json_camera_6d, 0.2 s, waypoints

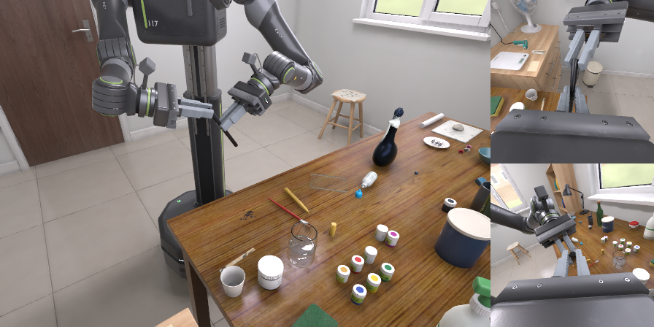R -90 -125 695, 92 7 38, 23 69 -69, 14. L -54 -98 735, -68 72 -15, -59 -41 70, 9. Camera 626, 0 -84 -54
{"right": {"position": [-0.090, -0.125, 0.695], "rotation": [0.315, -0.721, -0.618, 0.229, 0.689, -0.687], "gripper": 0.014}, "left": {"position": [-0.054, -0.098, 0.735], "rotation": [-0.442, -0.560, -0.701, -0.589, -0.408, 0.697], "gripper": 0.009}}

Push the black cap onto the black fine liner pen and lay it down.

{"right": {"position": [-0.091, -0.126, 0.692], "rotation": [0.313, -0.722, -0.618, 0.230, 0.688, -0.688], "gripper": 0.000}, "left": {"position": [-0.054, -0.098, 0.735], "rotation": [-0.441, -0.560, -0.701, -0.589, -0.409, 0.697], "gripper": 0.000}}
